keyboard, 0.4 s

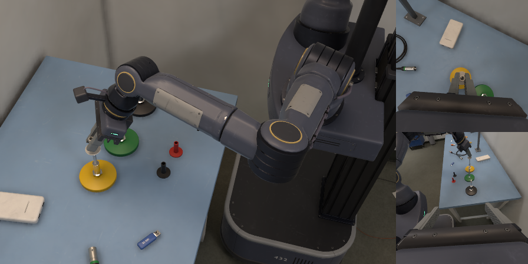R 14 762 1158, -18 65 -74, -96 5 27, 110. L -192 907 690, -48 87 -8, -18 0 98, 11. Camera 1046, 4 78 63, 100 -5 0

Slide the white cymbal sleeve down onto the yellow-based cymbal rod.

L> f29 w1 x11
